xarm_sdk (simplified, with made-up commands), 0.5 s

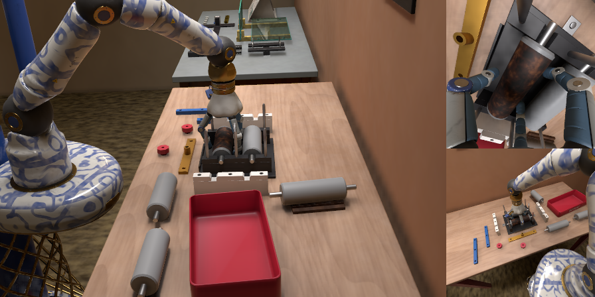R 439 281 47, 1 0 -100, 94 34 0, 83, tips 0 -49 147, 43 25 147, -43 25 147. Base. Camera 934 -811 627, -38 81 -44, 92 39 -6
arm.set_servo_cartesian([439.0, 281.2, 46.5, 179.7, 0.4, 109.6])
arm.set_gripper_position(495)
arm.move_thumb(0.0, -49.0, 146.9)
arm.move_index(42.7, 24.8, 146.8)
arm.move_middle(-43.2, 24.8, 146.9)
base.move(0.0, 0.0, 0.0)

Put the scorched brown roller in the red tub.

arm.set_servo_cartesian([438.9, 281.3, 46.9, 179.7, 0.3, 109.7])
arm.set_gripper_position(309)
arm.move_thumb(0.0, -23.0, 146.7)
arm.move_index(31.8, 18.4, 147.0)
arm.move_middle(-30.2, 17.6, 147.1)
